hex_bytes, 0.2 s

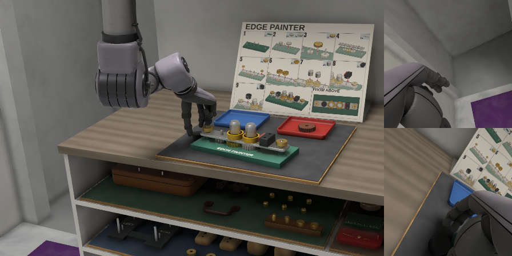R -23 551 1437, 0 100 0, 58 0 82, 50, tips 15 14 124, 23 79 126, 5 79 126, -11 40 66, -27 37 59. L -717 369 1670, 0 100 0, -11 0 -99, 96, tips 15 12 123, 26 -105 124, 5 -106 125, -16 -106 122, -40 -102 103. Base. Camera 599, -2 36 93, 100 7 0

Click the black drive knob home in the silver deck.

7FF7FE89580080080094C80081F8007F87D68008007E6800800800800800800800800800800800800800000800800800800800800800800800800800800800800800800800800
